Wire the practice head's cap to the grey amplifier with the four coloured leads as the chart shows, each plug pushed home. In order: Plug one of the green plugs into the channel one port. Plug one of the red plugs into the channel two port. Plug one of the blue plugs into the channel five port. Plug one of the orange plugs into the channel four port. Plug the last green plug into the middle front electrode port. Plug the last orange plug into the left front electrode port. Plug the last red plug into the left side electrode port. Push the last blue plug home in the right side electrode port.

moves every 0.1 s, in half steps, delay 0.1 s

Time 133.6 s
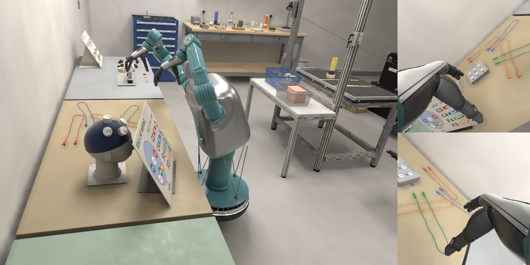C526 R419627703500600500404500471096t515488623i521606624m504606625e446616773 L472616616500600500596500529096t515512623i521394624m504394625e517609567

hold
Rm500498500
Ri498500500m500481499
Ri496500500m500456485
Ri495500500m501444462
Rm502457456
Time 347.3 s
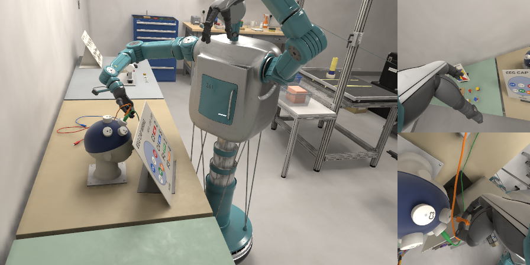C526 R436633550535514407558574533002t518534606i519557608m507545563e427589652 L518536487500600500565500576096t515512623i521394624m504394625e585536486

R498506494
R498502498
hold
hold
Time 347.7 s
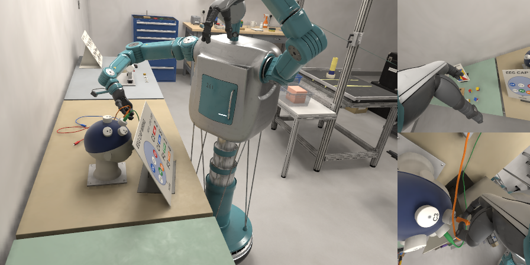C526 R435634549535514407558574533002t517534606i519557608m507545563e427590651 L518536488500600500565500576096t515512623i521394624m504394625e585536486

hold
hold
hold
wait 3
R498502498t501506498i501494497
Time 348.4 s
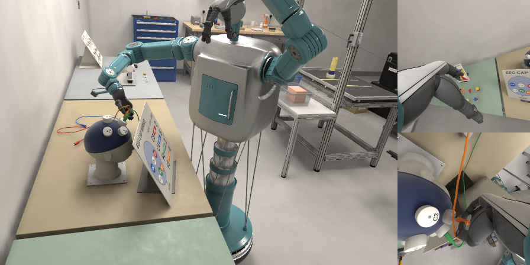C526 R435634549535514407558574533002t517534606i519557608m507545563e427590651 L518536488500600500565500576096t515512623i521394624m504394625e585536486

R498504496502500498500t501508497i501492496
R496504494t501509496i501491495
R496504492t501510495i501489494
R496504494t502511494i502488493
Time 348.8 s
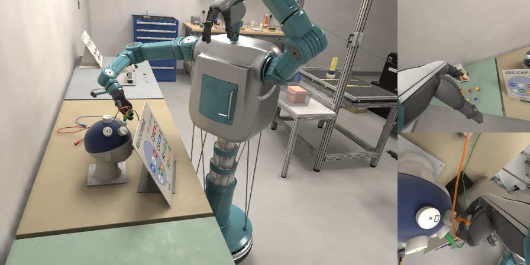C526 R435635548535515407559573534001t517535606i519557608m507545563e426590650 L518536488500600500565500576096t515512623i521394624m504394625e585536486

R496504494t503513494i503486492
R496502494502500500500t503514492i503485490
Rt503516491i504483489
hold
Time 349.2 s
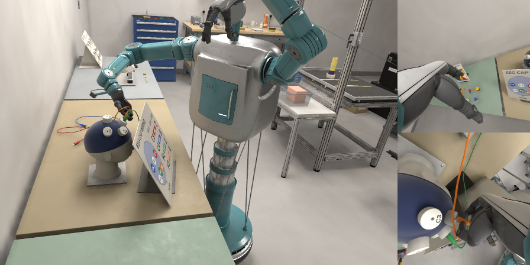C526 R435635548535515408559573534001t517535606i519557609m507545563e426590649 L518536488500600500565500576096t515512623i521394624m504394625e585536486

hold
hold
R498502496502502500500
R498502494506504500500
R496504492
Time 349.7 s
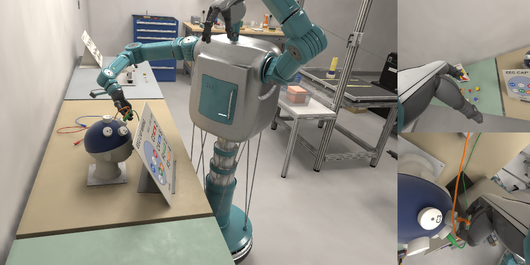C526 R434635548534517407560572535000t516535606i518557609m507545563e426590649 L518536488500600500565500576096t515512623i521394624m504394625e585536486

R494506490
R492508488502500500500
R490510488
R490510486
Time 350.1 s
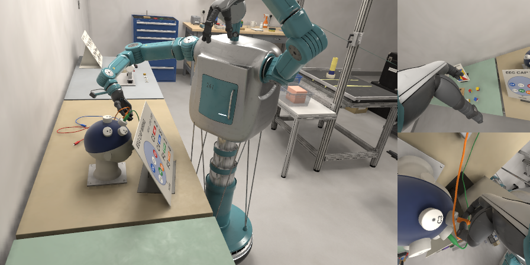C526 R434635547534518408560572536000t516536605i518557609m507545563e426590648 L519535488500600500565500576096t515512623i521394624m504394625e585536486

R490510486500500500500
R490506490
R490508490498500500500
R488508490
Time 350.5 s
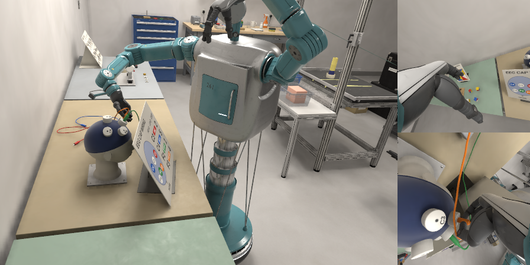C526 R434636546534519408560571537000t516536605i518557609m507545563e426591646 L519535488500600500565500576096t515512623i521394624m504394625e585536486

R488508490500500500500
R492506492
R496502496500504502500
R498502496
